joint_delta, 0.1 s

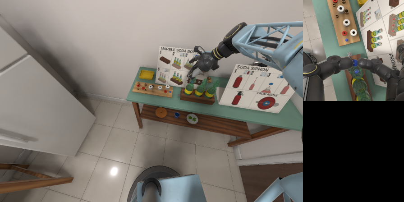R joints -62 29 6 80 27 63 2, 252 758 238, -35 33 -88, 59 81 6, 8, tips 0 -14 157, 30 100 174, 0 18 159, -30 100 174. Torso joints 335. Base. Head 83 55. Camera -52 275 675, 7 56 -82, 99 -12 0

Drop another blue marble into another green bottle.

R497480457525521477544492t500502499i500500500m500498499r500500500 B500500500 E499500
